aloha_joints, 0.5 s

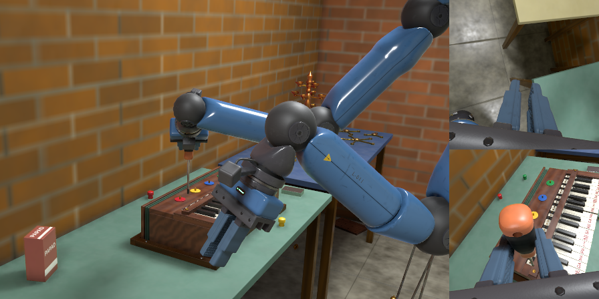R joints -9 36 68 -56 -104 -98, 641 -310 328, 3 -81 -59, -100 -4 1, 31. L joints 10 15 114 0 -101 -150, 577 305 322, 46 8 -88, 58 -78 23, 15. Torso joints 785. Base. Camera 598 987 677, -4 -96 -27, -100 3 4
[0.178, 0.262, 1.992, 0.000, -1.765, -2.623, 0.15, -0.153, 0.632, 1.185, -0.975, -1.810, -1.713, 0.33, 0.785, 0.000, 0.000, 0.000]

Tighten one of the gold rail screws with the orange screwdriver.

[0.178, 0.262, 1.992, 0.000, -1.765, -2.624, 0.15, -0.146, 0.449, 1.487, -0.912, -1.618, -1.997, 0.00, 0.785, 0.000, 0.000, 0.000]
